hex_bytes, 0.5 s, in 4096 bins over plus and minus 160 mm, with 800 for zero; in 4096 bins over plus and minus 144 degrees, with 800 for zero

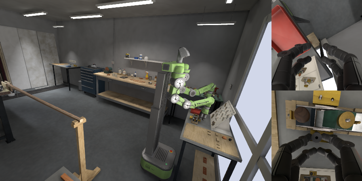R 855 719 1271, -11 99 9, 38 -4 93, 18, tips 18 -17 147, 18 17 146, -18 8 144, -18 -7 143. L 1081 631 1580, 0 100 0, 89 0 46, 26, tips 18 21 146, 18 -21 147, -18 -21 147, -18 21 147. Base. Camera 766, 3 32 95, 100 -8 0

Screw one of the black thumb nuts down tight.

86474E7F18757FFB39FA98008008007F380A807800800800800800800800800800800800800CC2800800800800800800800800800800800800800800800
